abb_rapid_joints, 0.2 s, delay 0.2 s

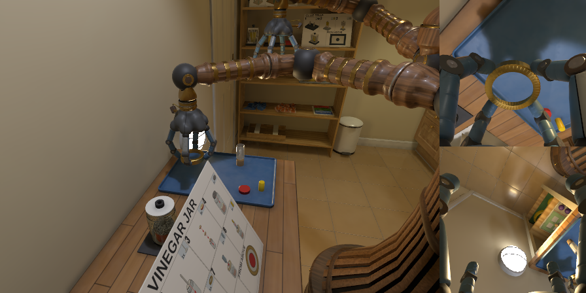R joints 55 109 -79 94 110 -99 -48, 688 -320 359, 0 0 -100, 0 100 0, 195, tips 0 -110 179, 109 0 179, 0 109 179, -109 0 179. L joints -35 90 92 85 -90 -88 63, 773 302 117, 0 0 -100, 38 -92 0, 80, tips 0 50 178, 50 0 178, 0 -50 178, -50 0 178. Torso joints 315. Base. Camera 299 912 586, 44 -75 -50, -87 -50 -2
T_ROB_R: MoveAbsJ [55.1,109.3,-79.3,93.8,110.1,-98.7,-47.9], vmax, fine, tool0;
T_ROB_R: g_MoveTo 195.4;
T_ROB_R: Set_thumb [0.0,-109.6,178.9];
T_ROB_R: Set_index [109.4,0.0,179.0];
T_ROB_R: Set_middle [0.0,109.4,179.0];
T_ROB_R: Set_ring [-109.4,0.0,179.0];
T_ROB_L: MoveAbsJ [-35.3,90.3,91.5,85.1,-90.1,-88.4,62.8], vmax, fine, tool0;
T_ROB_L: g_MoveTo 80.4;
T_ROB_L: Set_thumb [0.0,49.6,178.2];
T_ROB_L: Set_index [49.8,0.1,178.2];
T_ROB_L: Set_middle [0.1,-50.4,178.3];
T_ROB_L: Set_ring [-50.3,0.0,178.0];
Set_torso [315.0];
Set_base [0.0,0.0,0.0];

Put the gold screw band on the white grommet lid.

T_ROB_L: MoveAbsJ [-32.7,91.1,90.1,87.7,-90.8,-89.7,74.2], vmax, fine, tool0;
T_ROB_L: g_MoveTo 65.5;
T_ROB_L: Set_thumb [0.0,33.7,173.4];
T_ROB_L: Set_index [26.9,0.2,170.5];
T_ROB_L: Set_middle [0.1,-26.8,170.4];
T_ROB_L: Set_ring [-27.7,-0.1,170.9];
Set_torso [315.8];
Set_base [0.0,-0.1,0.0];
